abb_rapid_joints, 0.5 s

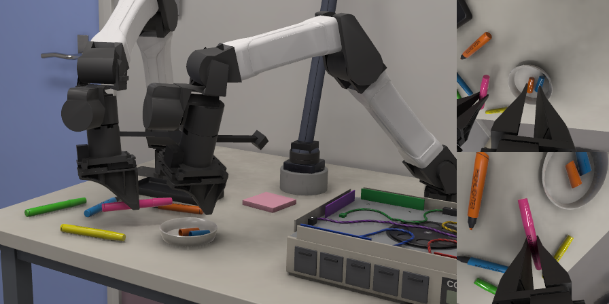R joints 14 16 105 53 83 61, 371 -166 43, 6 13 -99, 73 67 14, 14. L joints 40 42 61 69 76 10, 361 -22 59, -6 -27 -96, 51 82 -26, 18. Camera 1412 605 452, -85 -47 -24, -49 87 1
T_ROB_R: MoveAbsJ [13.6,15.8,105.5,53.3,83.5,60.8], vmax, fine, tool0;
T_ROB_R: g_MoveTo 13.7;
T_ROB_L: MoveAbsJ [40.5,42.5,61.2,68.9,75.9,10.4], vmax, fine, tool0;
T_ROB_L: g_MoveTo 18.5;

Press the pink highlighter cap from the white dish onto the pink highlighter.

T_ROB_R: MoveAbsJ [13.6,21.9,104.0,54.6,88.2,64.1], vmax, fine, tool0;
T_ROB_R: g_MoveTo 3.7;
T_ROB_L: MoveAbsJ [43.3,42.3,62.0,69.5,90.5,11.2], vmax, fine, tool0;
